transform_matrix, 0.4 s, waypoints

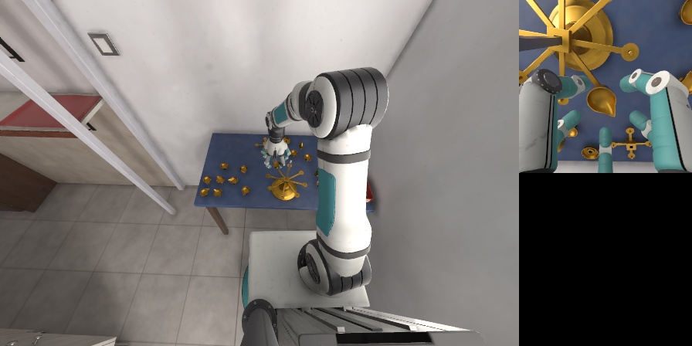R 548 97 146, -3 -6 -100, 88 47 -6, 67, tips 0 -42 146, 40 -13 146, 24 34 146, -24 34 146, -39 -13 147. Base. Camera 13 186 846, 55 -1 -84, -1 -100 0
matrix: -0.473 0.881 -0.033 0.548 0.880 0.470 -0.063 0.097 -0.040 -0.059 -0.997 0.146; gripper: 0.067; thumb: 0.000 -0.042 0.146; index: 0.040 -0.013 0.146; middle: 0.024 0.034 0.146; ring: -0.024 0.034 0.146; little: -0.039 -0.013 0.147
base: 0.000 0.000 0.000

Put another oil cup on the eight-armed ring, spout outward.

matrix: -0.556 0.831 -0.025 0.562 0.831 0.555 -0.042 0.163 -0.021 -0.044 -0.999 0.155; gripper: 0.071; thumb: 0.000 -0.044 0.146; index: 0.041 -0.013 0.146; middle: 0.025 0.036 0.146; ring: -0.025 0.035 0.146; little: -0.041 -0.013 0.147
